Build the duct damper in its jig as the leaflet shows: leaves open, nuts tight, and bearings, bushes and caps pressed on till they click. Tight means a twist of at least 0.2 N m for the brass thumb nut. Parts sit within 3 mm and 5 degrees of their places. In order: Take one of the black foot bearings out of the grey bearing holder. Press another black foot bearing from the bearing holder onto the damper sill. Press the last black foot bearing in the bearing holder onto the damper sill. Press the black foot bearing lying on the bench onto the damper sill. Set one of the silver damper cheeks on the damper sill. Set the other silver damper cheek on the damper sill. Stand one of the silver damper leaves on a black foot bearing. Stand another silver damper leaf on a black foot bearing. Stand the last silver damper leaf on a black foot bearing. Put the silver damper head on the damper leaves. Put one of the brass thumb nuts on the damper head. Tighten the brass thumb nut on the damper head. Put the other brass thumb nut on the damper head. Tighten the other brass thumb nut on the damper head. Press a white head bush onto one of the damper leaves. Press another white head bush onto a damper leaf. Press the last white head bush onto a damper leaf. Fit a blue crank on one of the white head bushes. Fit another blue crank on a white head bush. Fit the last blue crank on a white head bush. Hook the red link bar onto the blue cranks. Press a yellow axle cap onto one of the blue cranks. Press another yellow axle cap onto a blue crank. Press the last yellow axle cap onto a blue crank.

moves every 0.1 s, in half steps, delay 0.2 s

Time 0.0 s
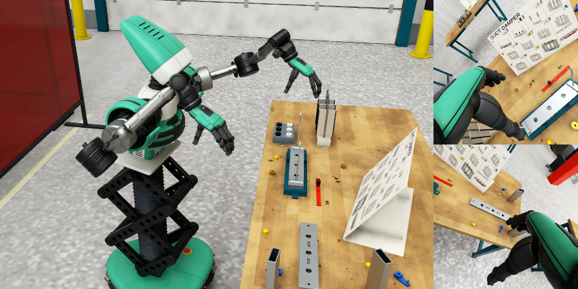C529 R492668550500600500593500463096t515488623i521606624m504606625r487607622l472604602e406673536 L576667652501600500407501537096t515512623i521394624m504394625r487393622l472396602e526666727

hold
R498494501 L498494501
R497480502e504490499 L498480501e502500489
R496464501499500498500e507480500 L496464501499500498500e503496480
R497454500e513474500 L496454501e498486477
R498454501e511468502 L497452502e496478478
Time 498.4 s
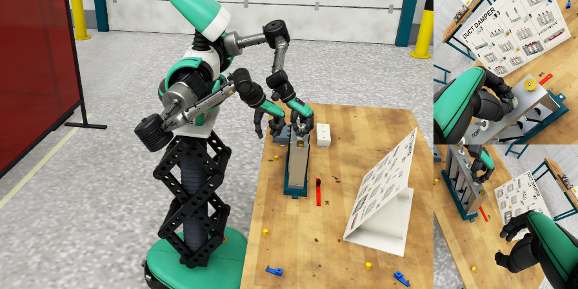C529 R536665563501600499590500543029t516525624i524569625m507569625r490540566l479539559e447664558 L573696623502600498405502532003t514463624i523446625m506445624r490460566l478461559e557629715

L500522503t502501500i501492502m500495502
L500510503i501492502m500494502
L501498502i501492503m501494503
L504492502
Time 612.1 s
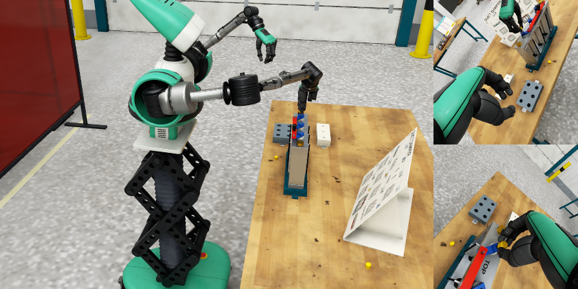C529 R581688664501600503516497599007t515535624i524557625m506557625r490543556l478542551e517638583 L547665743500600500429501571018t515470624i524437625m506437625r490460566l479461559e469669776

R500506500
R500508500
R500508500
R500506500
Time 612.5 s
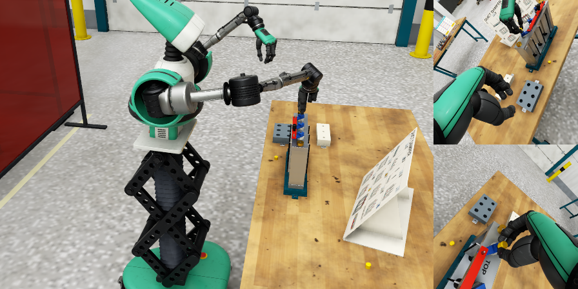C529 R581690664501600503516497599007t515535624i524557625m506557625r490543556l478542551e517639583 L547665743500600500429501571018t515470624i524437625m506437625r490460566l479461559e469669776

R500504500
hold
hold
Rt500506498i500497499m500497499
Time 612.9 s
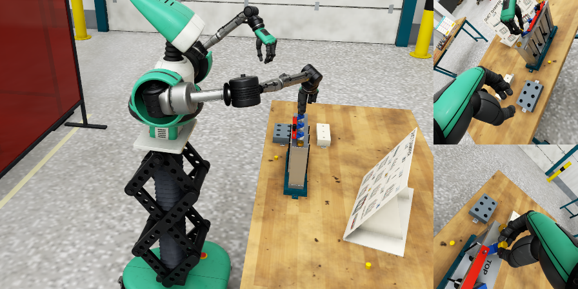C529 R581691664501600503516497599007t515535624i524557625m506557625r490543556l478542551e517639583 L547665743500600500429501571018t515470624i524437625m506437625r490460566l479461559e469669776

Rt501500500i500500501m500499500
Rt500499500i500501500m500501500
Rt500499500i500502500m500502500
Rt499498500i500503500m500503500
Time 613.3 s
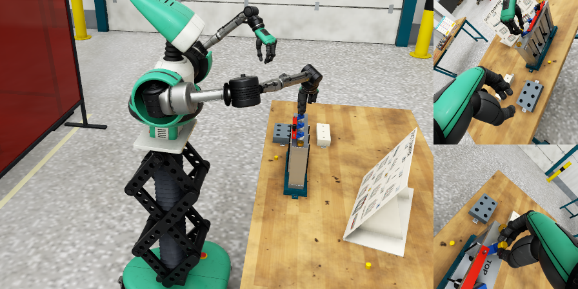C529 R581690664501600503516497599009t515533624i524558626m506557625r490543556l478542551e517639583 L547665743500600500429501571018t515470624i524437625m506437625r490460566l479461559e469669776

Rt500498500i500503500m500503500
Rt500498500i500503500m500503500
Rm500503500r500499502l500499504
Ri500502500r500498506l500499503
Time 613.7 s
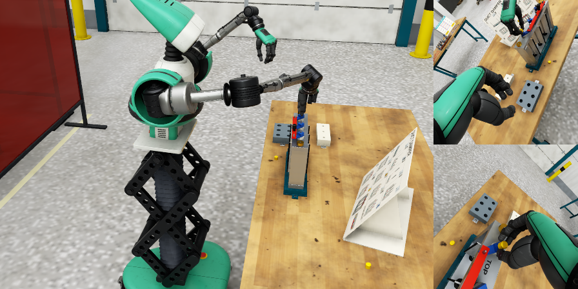C529 R581691664501600503516497599015t515531624i524561625m506561625r490543556l478542551e517639583 L547665743500600500429500571018t515470624i524437625m506437625r490460566l479461559e469669776

Rr500499504l501498505
Rl500500503
Rr500500502l500500503
R500496500l500500502
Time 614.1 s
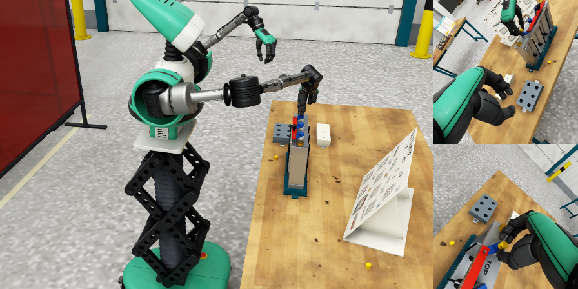C529 R581691664501600503516497599017t515531624i524563625m506563625r490541561l478540556e517639583 L547665743500600500429501571018t515470624i524437625m506437625r490460566l479461559e469669776

R500490500r500500502
R499484498t500505500i500495500m500496500r500499504l501499502
R499478498l501499502
R499480498t500505500i500495500m500496500
